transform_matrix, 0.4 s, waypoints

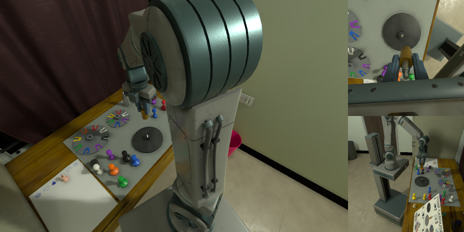R 427 -16 234, -1 0 -100, -84 -55 1, 24. Base. Camera -9 109 696, 56 -34 -75, -52 -85 0
matrix: 0.548 -0.836 -0.009 0.427 -0.836 -0.548 -0.003 -0.016 -0.002 0.010 -1.000 0.234; gripper: 0.024
base: 0.000 0.000 0.000

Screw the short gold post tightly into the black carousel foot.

matrix: 0.807 -0.591 -0.014 0.423 -0.591 -0.807 0.001 -0.017 -0.012 0.007 -1.000 0.201; gripper: 0.018
